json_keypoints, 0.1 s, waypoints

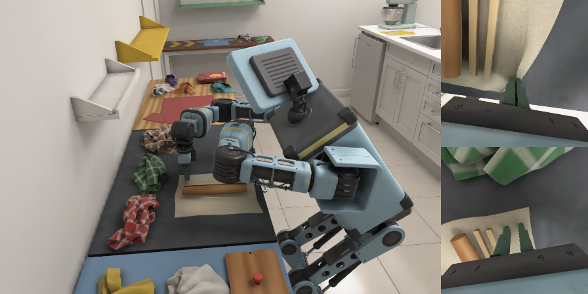R 562 -130 819, 0 -2 -100, -3 -100 2, 18. L 328 -121 813, 0 -1 -100, -4 -100 1, 2. Base. Camera 476 1124 1600, -4 -88 -46, -100 7 -4
{"right": {"points": [562.1, -126.9, 939.2, 562.7, -111.1, 818.8, 561.6, -148.7, 819.7]}, "left": {"points": [328.7, -119.5, 933.1, 327.9, -131.8, 813.3, 328.9, -110.1, 813.0]}, "base": [0.0, 0.0, 0.000]}

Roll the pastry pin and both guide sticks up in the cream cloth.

{"right": {"points": [563.3, -128.2, 939.6, 563.8, -108.3, 819.1, 562.3, -153.7, 820.1]}, "left": {"points": [328.4, -119.7, 930.2, 328.1, -132.3, 810.3, 329.1, -109.5, 810.1]}, "base": [0.0, 0.2, 0.000]}
